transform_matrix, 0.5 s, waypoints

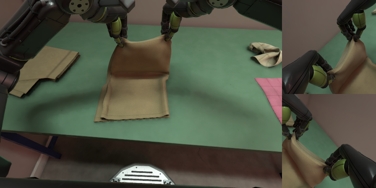R 542 -67 1024, 11 14 -98, 88 44 16, 1, tips 17 33 124, 21 49 125, 4 49 126, -13 47 122, -28 49 109. L 510 78 1021, 11 -11 -99, -95 29 -14, 5, tips 16 -28 124, 19 -48 125, 5 -48 126, -13 -47 122, -28 -49 109. Base. Head 2 54. Camera 96 2 1290, 58 2 -81, 4 -100 0
right matrix: -0.454 0.884 0.114 0.542 0.888 0.438 0.140 -0.067 0.074 0.164 -0.984 1.024; gripper: 0.001; thumb: 0.017 0.033 0.124; index: 0.021 0.049 0.125; middle: 0.004 0.049 0.126; ring: -0.013 0.047 0.122; little: -0.028 0.049 0.109
left matrix: -0.297 -0.948 0.113 0.510 -0.952 0.285 -0.108 0.078 0.070 -0.139 -0.988 1.021; gripper: 0.005; thumb: 0.016 -0.028 0.124; index: 0.019 -0.048 0.125; middle: 0.005 -0.048 0.126; ring: -0.013 -0.047 0.122; little: -0.028 -0.049 0.109
base: 0.000 0.000 0.000
head: 0.038 0.949

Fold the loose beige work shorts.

right matrix: -0.427 0.897 0.114 0.575 0.901 0.412 0.133 -0.090 0.072 0.159 -0.985 1.024; gripper: 0.000; thumb: 0.017 0.051 0.118; index: 0.020 0.037 0.120; middle: 0.004 0.045 0.123
left matrix: -0.320 -0.941 0.113 0.548 -0.945 0.309 -0.110 0.057 0.068 -0.142 -0.988 1.022; gripper: 0.000; thumb: 0.017 -0.046 0.119; index: 0.019 -0.037 0.120; middle: 0.005 -0.042 0.123; ring: -0.013 -0.048 0.122; little: -0.028 -0.050 0.109
base: -0.035 0.005 0.029
